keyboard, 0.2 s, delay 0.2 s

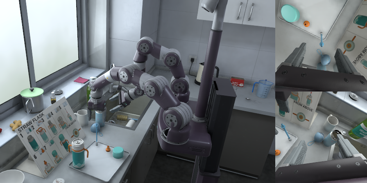R -115 764 1404, -77 62 17, -12 -41 90, 81. L -196 797 1280, 0 100 0, -99 0 14, 78. Base. Camera 995, 3 42 91, 100 -6 0

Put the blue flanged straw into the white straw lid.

L> a1 f19 x34
